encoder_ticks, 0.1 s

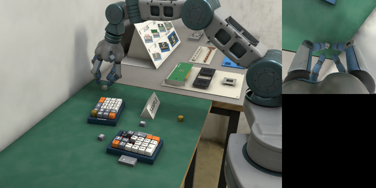R joints 96 -66 49 56 -6 61 14, 551 -428 44, 24 -8 -97, 76 -61 24, 36, tips 0 -28 158, 27 0 158, 0 27 158, -27 0 157. Torso joints 528. Base. Camera 405 639 530, 0 -89 -46, -100 -1 1
3137,1294,2603,2683,1982,2742,2208,36,0,-28,158,27,0,158,0,27,158,-27,0,157,528,0,0,2048

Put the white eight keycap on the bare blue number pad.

2989,1446,2668,2553,2018,2932,2031,34,0,-27,158,27,0,157,0,27,158,-27,0,157,528,0,0,2048
